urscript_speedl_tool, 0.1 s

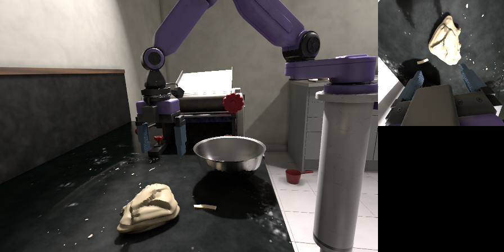R -80 175 487, 0 100 0, -92 0 39, 94. Camera 346, -2 24 97, 100 8 0

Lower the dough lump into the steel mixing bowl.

speedl(in_tool([0.000, 0.040, 0.087, 0.07, -0.04, -0.18]), a=5)
rq_move(0)
